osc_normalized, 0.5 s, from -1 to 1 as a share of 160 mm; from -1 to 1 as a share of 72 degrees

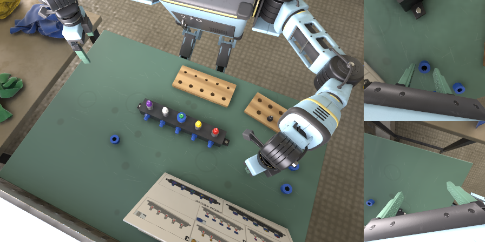R 421 -335 991, 0 0 -100, -93 -37 0, 110. L 620 333 885, 0 1 -100, -69 73 1, 46. Base. Camera 819 156 1628, -34 -13 -93, -32 95 -1

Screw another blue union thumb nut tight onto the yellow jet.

[0.000, 0.000, 0.000, 0.000, 0.000, 0.000, -1.00, 0.001, -0.001, -0.105, 0.000, 0.000, -0.025, 0.16, 0.000, 0.000, 0.000]
